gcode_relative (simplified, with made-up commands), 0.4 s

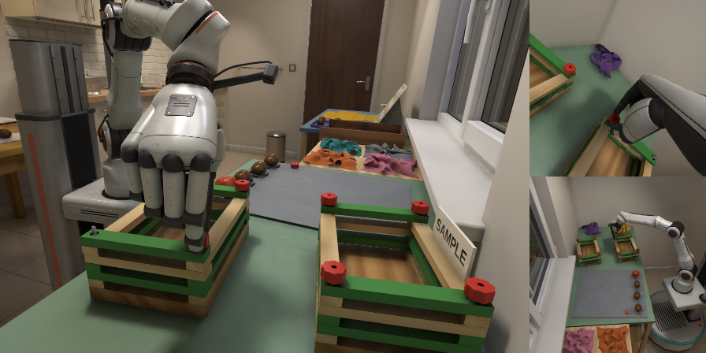R 530 -541 131, 0 0 -100, 19 -98 0, 10, tips 21 45 176, 23 88 178, 9 64 99, -14 59 88, -31 57 79. Base. Camera 689 -908 347, -18 93 -32, 98 20 4

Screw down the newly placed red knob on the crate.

G91 G1 X0.0 Y0.0 Z0.0 A0.0 B0.0 C0.0 S15.9
M100 (thumb) -4.5 -16.4 2.4
M100 (index) -0.4 15.7 2.3
